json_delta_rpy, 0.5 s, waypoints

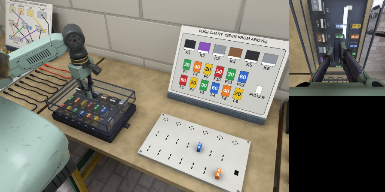R 563 139 115, 0 0 -100, -100 -1 0, 16. Base. Camera 80 -411 675, 65 39 -65, 47 -88 -5

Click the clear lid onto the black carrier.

{"arm": {"position": {"x": -1.6, "y": -0.4, "z": -11.7}, "rotation": {"roll": -0.2, "pitch": 0.2, "yaw": 0.1}, "grip": 0.00}}
